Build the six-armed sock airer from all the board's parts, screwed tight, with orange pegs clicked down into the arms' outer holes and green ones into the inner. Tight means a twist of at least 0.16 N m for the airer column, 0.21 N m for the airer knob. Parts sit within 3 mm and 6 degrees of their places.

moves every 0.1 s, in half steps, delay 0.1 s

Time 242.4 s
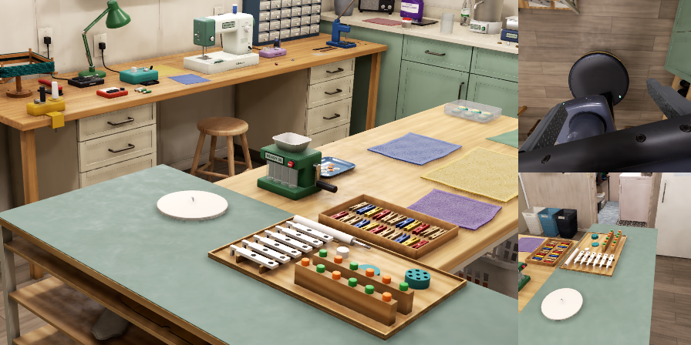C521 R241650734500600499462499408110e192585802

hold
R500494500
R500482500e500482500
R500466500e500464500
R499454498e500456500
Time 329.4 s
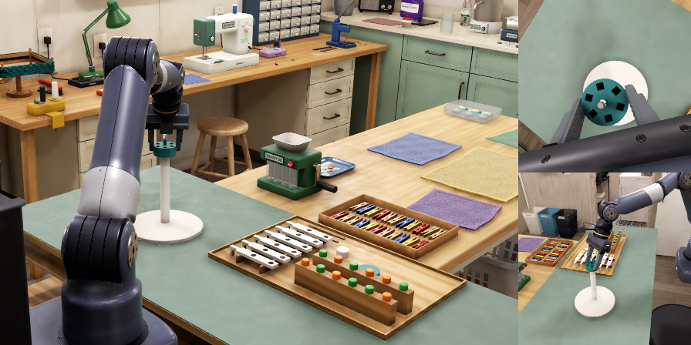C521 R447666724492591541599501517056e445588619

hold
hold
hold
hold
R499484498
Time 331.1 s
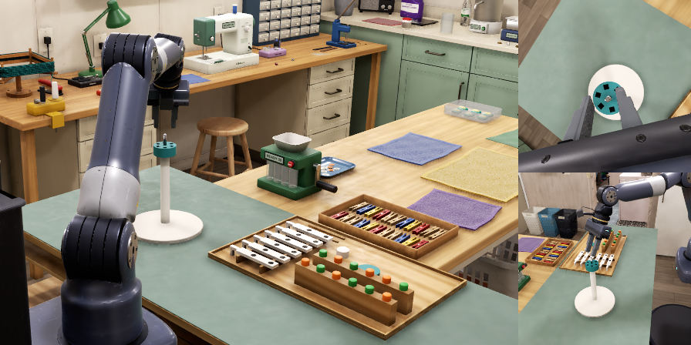C521 R447650724492591541599501517032e444586617

B498542500
R495500503500500500500 B497552500
B497555500
B497552500
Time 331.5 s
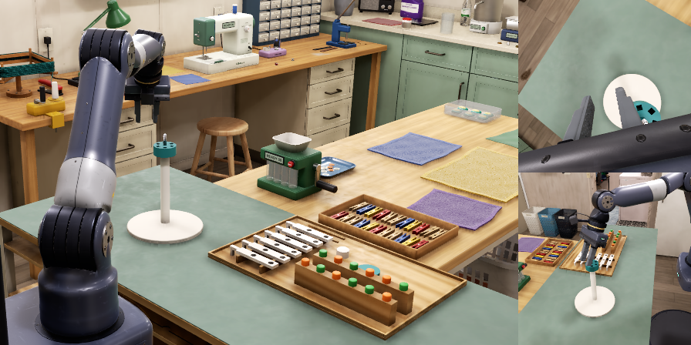C521 R429651738492591541599501517032e427586630

R502498495 B497544501
B498531501
B499516500
hold
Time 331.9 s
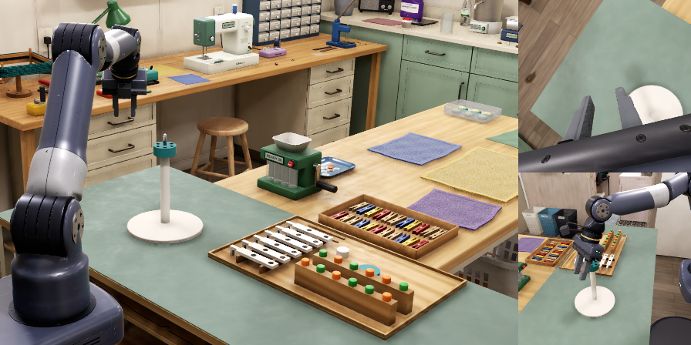C521 R417651747492591541599501517032e415586639

hold
R499498498
hold
hold
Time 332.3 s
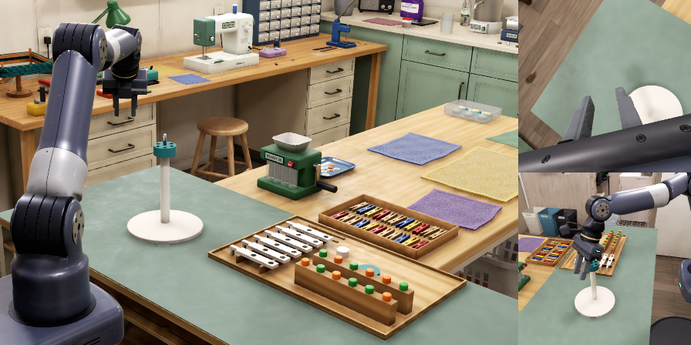C521 R418651746492591541599501517032e415586639

hold
hold
R515498484497510504500
R534496469495522509500
R560494448491538513500
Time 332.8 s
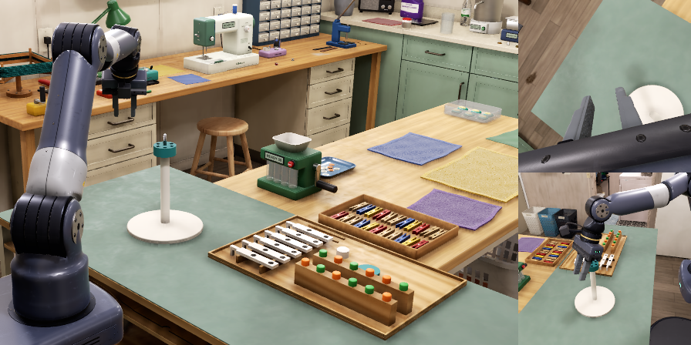C521 R419651745492591540599502514032e416585638

R581494431486550518500
R592496419483558521500
R596496418483562521500
R595500416482566519500
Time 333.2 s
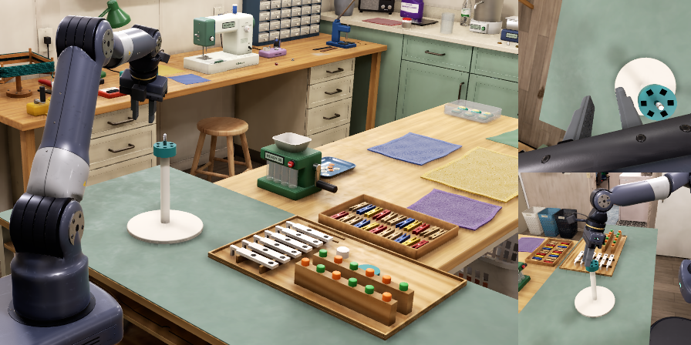C521 R435650732493594534597515479032e421581630

R599508414482570519500
R597522415483572517500
R594534418483574515500
R588548424483572515500
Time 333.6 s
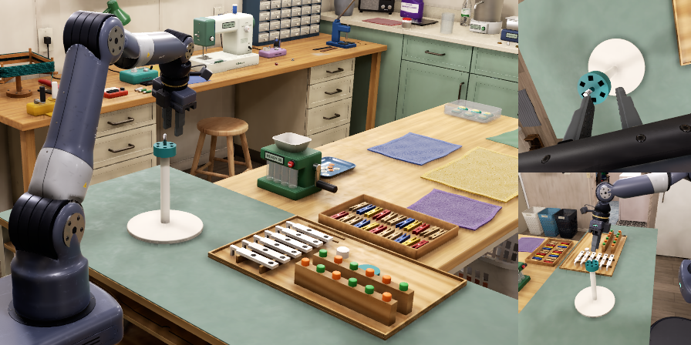C521 R458653712495597525565522427032e429577622

R583562428484572512500
R577574433485572509500
R571584436486570507500
R568590437486570507500
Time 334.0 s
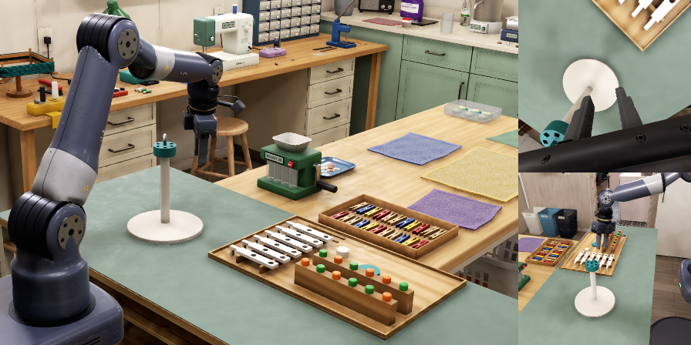C521 R474665698497599516522516404032e434579621

R564592444486568504500
R562590444488566503500
R560590445487566501500
R553578453489556501500
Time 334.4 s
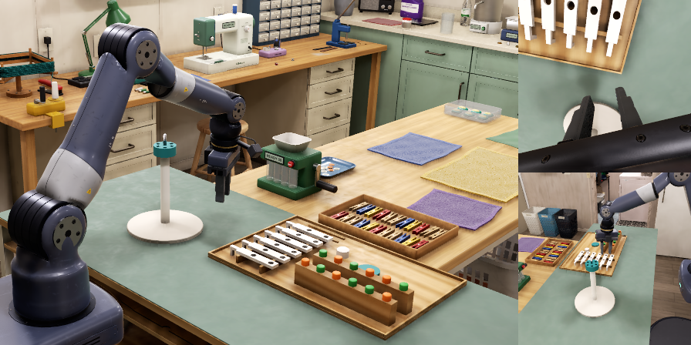C521 R488686686498600507471507405032e444584625

R540562463491544500500
R530548470495534498500
R519536480496522497500
R510530489497512499500
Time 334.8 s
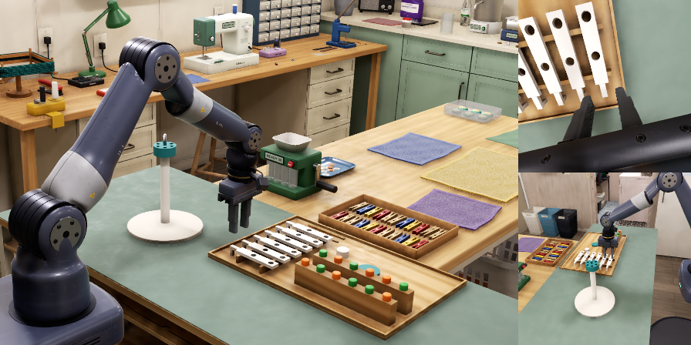C521 R498700678499600501439501421032e453590628

R504524494
R501512497500502500500
hold
hold
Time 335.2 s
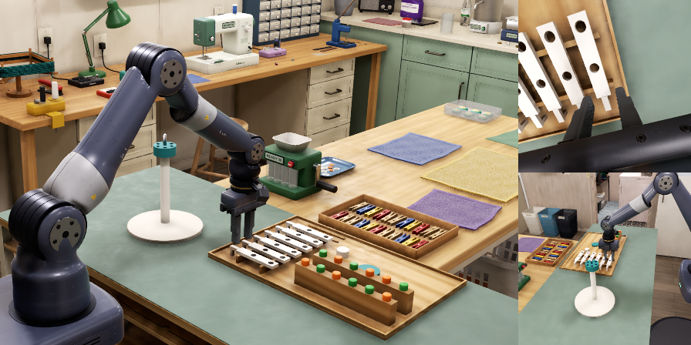C521 R499706676500600500434500424032e455593629

R499498498
hold
hold
hold
R497500499
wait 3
R502510499
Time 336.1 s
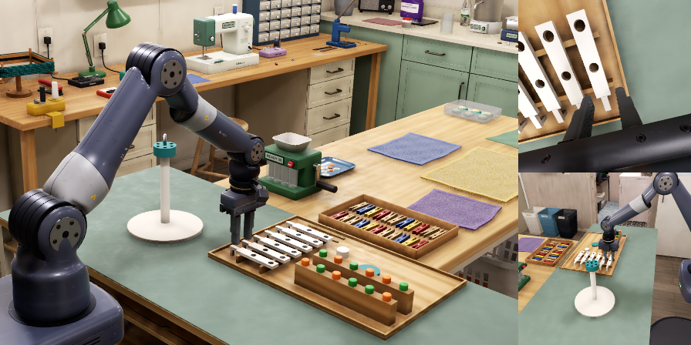C521 R499706676500600500434500425032e455593629

R503522501
R504528503
R503528501
R500524500
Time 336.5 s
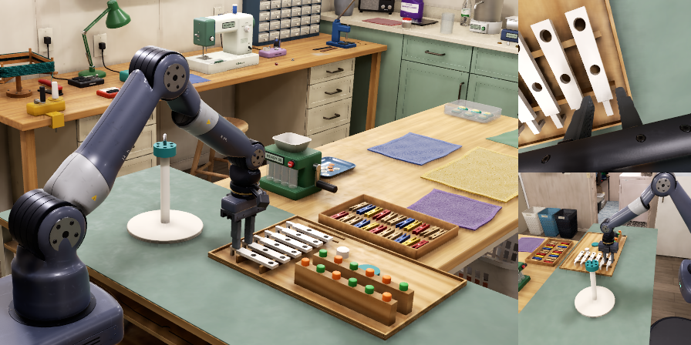C521 R500710677500600500434500425032e456596631

R499518498
hold
R499502498
hold
